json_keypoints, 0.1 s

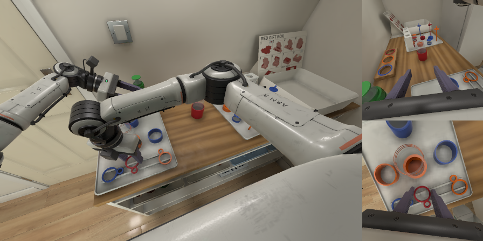R 392 81 897, 9 -5 -99, -48 -88 0, 52. L 587 -28 1013, -13 -85 -50, -99 15 0, 70. Base. Head -20 49. Camera 144 -27 1342, 62 -23 -75, -34 -94 0
{"right": {"points": [380.9, 87.2, 1016.6, 408.8, 112.7, 897.1, 374.6, 49.3, 897.3]}, "left": {"points": [602.9, 74.3, 1073.4, 542.1, -21.3, 1013.4, 631.3, -35.2, 1013.2]}, "base": [0.0, 0.0, 0.000], "head": [-0.351, 0.849]}

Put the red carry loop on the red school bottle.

{"right": {"points": [378.9, 57.2, 1041.1, 403.2, 84.2, 921.6, 377.3, 20.2, 921.8]}, "left": {"points": [602.7, 74.1, 1073.6, 541.7, -21.5, 1013.6, 631.4, -35.5, 1013.3]}, "base": [0.0, 0.1, 0.000]}
